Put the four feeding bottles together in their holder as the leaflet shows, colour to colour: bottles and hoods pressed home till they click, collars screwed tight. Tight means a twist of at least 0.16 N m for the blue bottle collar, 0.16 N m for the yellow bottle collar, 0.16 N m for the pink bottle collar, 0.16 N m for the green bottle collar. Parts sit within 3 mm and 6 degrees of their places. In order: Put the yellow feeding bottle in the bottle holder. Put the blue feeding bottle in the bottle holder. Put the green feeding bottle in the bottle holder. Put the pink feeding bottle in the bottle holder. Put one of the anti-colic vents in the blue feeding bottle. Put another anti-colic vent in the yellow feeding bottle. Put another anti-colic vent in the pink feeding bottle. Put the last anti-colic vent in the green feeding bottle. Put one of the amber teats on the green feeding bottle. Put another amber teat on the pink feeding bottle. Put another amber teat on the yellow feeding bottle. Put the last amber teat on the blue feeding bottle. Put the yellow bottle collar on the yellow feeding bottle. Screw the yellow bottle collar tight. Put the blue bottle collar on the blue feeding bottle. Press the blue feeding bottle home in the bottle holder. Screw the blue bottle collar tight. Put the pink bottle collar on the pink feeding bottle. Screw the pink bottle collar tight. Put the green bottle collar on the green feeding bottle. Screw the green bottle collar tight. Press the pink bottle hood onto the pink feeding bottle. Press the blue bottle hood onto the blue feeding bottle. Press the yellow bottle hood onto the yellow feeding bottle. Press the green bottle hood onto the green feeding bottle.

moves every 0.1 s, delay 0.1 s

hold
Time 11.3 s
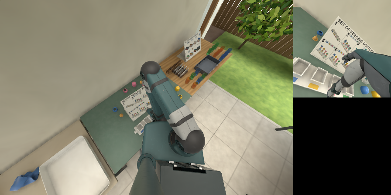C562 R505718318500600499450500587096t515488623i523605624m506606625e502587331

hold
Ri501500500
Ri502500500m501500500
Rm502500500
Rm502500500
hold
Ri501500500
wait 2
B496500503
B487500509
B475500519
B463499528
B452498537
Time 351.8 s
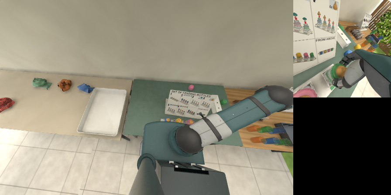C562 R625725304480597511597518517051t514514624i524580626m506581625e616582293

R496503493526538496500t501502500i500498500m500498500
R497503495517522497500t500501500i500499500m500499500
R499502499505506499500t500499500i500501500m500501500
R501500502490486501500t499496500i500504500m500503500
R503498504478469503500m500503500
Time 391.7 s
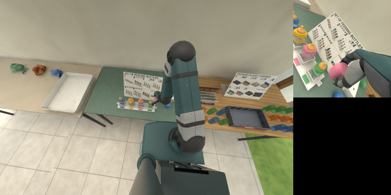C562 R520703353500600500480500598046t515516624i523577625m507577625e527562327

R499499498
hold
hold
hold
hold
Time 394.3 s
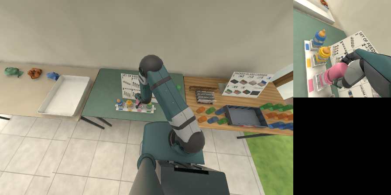C562 R477714355500600500446500584048t515514624i523577625m507578625e501574325

R498510498500496497500
R498511499500497498500
R500509500
R501507500t502523496i499490499
R501506500
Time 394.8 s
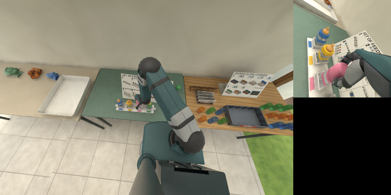C562 R477719355503600500443502582048t515514624i523577625m507578625e500577326

hold
R499501500
hold
R500500500
hold
R500504500
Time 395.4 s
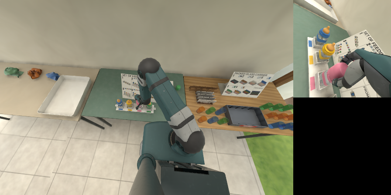C562 R477720355503600500443502582048t515514624i523578625m507578625e499579327

R500508500
R500510500
R500513500
hold
hold
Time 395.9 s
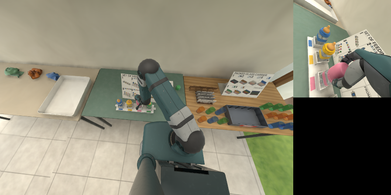C562 R477722355502600501443501582048t515513624i523577625m507577625e499581328

hold
R500506499t501512499i500495500m500495500
R500504499t499500500i500499500m500499500
R500502500t500498500i500502500m500502500
R500499499t500496500i500504500m500504500
R500497499t500493500i500511500m500510500
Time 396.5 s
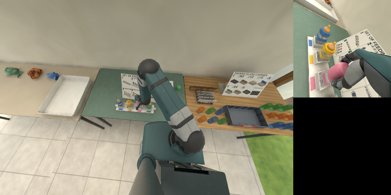C562 R477722355503600500443502582053t515511624i523578625m507579625e499581327

R500496500t500493500i500509500
R501498500t500497500
hold
Rt500501500
Rt500501500
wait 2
R503488501
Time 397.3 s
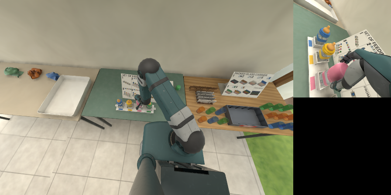C562 R477721355503600500443502582067t515506624i523587625m507588625e499580327

R508476503501501499500t500501500
R522472509501502498500t500506500i500497500m500497500
R537477513502504497500t500503500
R553486516503506496500t500508500i500496500m500496500
R564496517504507494500t500499500i501500500m500499500
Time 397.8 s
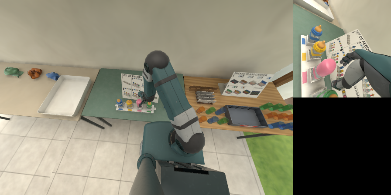C562 R486710358505600502446501584061t515509624i523585625m507586625e507570326

R570505514504508494500
R572511509503508493500t500497500i500501500
R572515503503509493500
R571519499504509493500
R569526495504509493500
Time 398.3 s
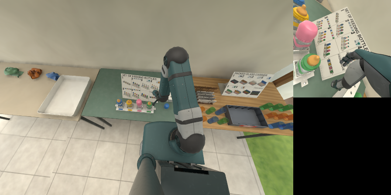C562 R524714364517598507460501592061t515509624i524585625m507585625e528572335

R565532491503508493500
R554540489502507494500
R541545490501506495500
R524541493
R510532496
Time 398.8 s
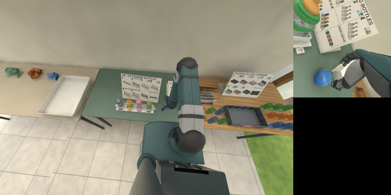C562 R551733359527596508472500596061t515509624i524585625m507585625e548592344

R503518499501500499500
hold
hold
hold
hold
R499507496
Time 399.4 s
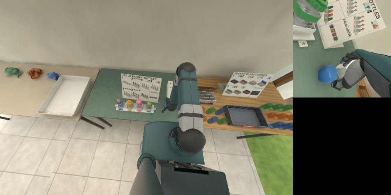C562 R552739359528595508472500596061t515509624i524585625m507585625e550601345

R498515493
R498520494
R498522497t500505500i500495500m500495500
R499521499
R500517500t500505500i500495500m500495500
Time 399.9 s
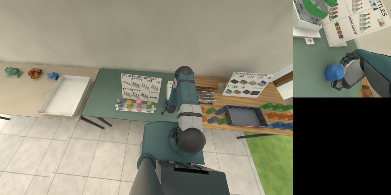C562 R552747357528596508472500596059t515510624i524584625m507584625e550610346

R500510500500500500500t500504500i500495500m500495500
Rt500499500i500495500m500501500
Rt500501500i500499500m500500501
Rt501509499i500497499m500497499
R500501500t501518497i499494499m500492498
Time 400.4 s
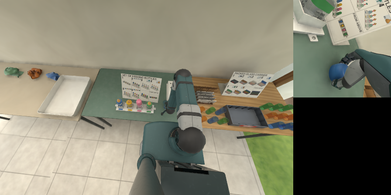C562 R552752357528596509472500596052t515512624i524578625m507580625e550614346

Rt502522497i499491499m499490498
Ri499491499
R500500500t501521497i499488499m500489498
R500498500t501520496
R497486502500499500500
R492472505500497500500
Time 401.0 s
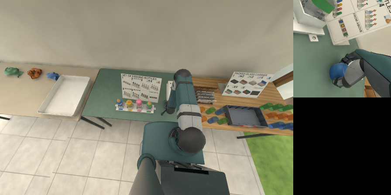C562 R551752357528596508472500596046t515516624i523577625m506578625e550614346

R479461514500494500500
R466457521500490500500
R454460525500487500500
R446466526500486500500
R440471524499485500500
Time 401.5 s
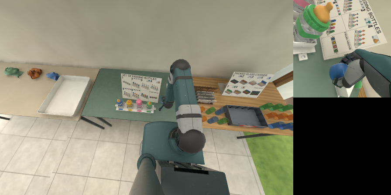C562 R538733365527595513459500591046t515516624i524577626m507578625e539594344

R437475520499485500500
R433477516500485501500
R432478511500486501500
R432478507500486501500
R432478503500486500500
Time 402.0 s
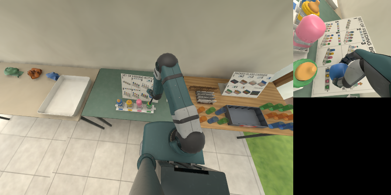C562 R505719375523596519436500577046t515516624i524577626m507578625e518580336

R431479499500486501500
R430480495500486501500
R430481490500486501500
R431482486500487501500
R432484483500487501500
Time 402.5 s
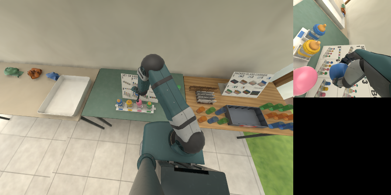C562 R470708375518595524419500558046t515516624i524577626m507578625e501573325

R432487479500487500500
R434493475500487500500
R437500473500488501500
R449511475500491501500
R463520480500493500500
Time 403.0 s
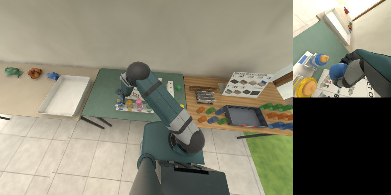C562 R435703364512595528407500538046t515516624i524577626m507578625e487574314

R480526488500496500500
R492525494
R498516498500500501500
hold
hold
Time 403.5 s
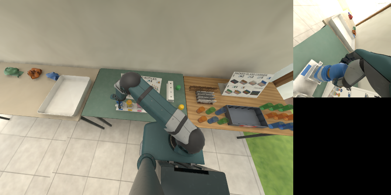C562 R425714359510596528405500531047t515515624i524577626m507578625e480585312

R501500499
R501501499
R500505499499502501500
R500510499498503502500
R500511500
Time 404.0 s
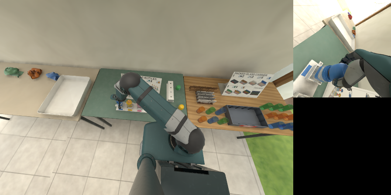C562 R425715358509596527405500532048t515515624i524577626m507578625e480586312

R500509500t503522496
R500507500
R500505500
hold
hold
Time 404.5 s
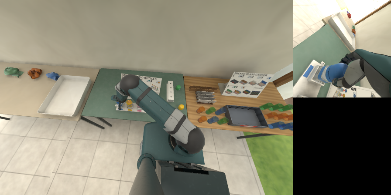C562 R425720358508596526406499534048t516514624i524577626m507578625e479590313

hold
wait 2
R501500499
hold
hold
R501504500t501523496i499489498
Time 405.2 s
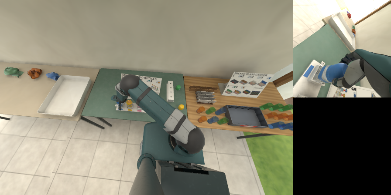C562 R425720358508596526406499534048t516514624i524577626m507578625e479590313

R501508500
R501510499
R501512499
R501512499
hold
